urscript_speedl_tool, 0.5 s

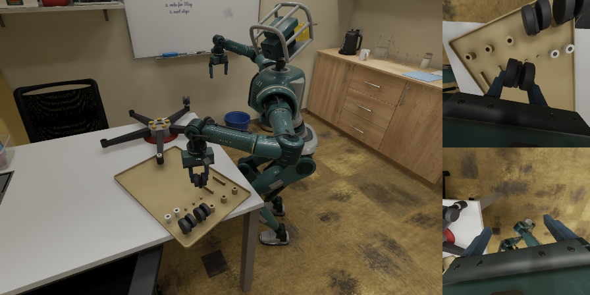R -21 501 1601, -1 100 0, 77 0 63, 110. L -87 609 699, 0 100 0, -97 0 -22, 43. Base. Camera 733, 0 56 83, 100 1 0

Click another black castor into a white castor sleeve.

speedl(in_tool([0.000, 0.000, 0.000, 0.00, 0.00, 0.00]), a=5) # right
rq_move(0) # right
speedl(in_tool([-0.199, 0.132, -0.028, -0.03, 0.03, 1.87]), a=5) # left
rq_move(177) # left
set_base([0.000, 0.000, 0.000])
